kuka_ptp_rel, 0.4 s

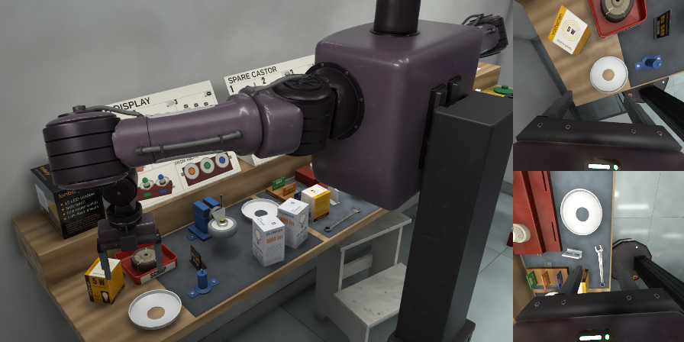R joints 85 91 -109 124 -70 -13 32, 306 -371 161, 0 0 -100, -100 2 0, 60. L joints 97 71 -121 108 -66 -5 -85, 403 356 153, 0 0 -100, -50 -87 0, 96. Torso joints 901. Base. Camera -343 743 810, 62 -63 -47, -72 -69 -1

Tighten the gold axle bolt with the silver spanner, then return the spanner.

END
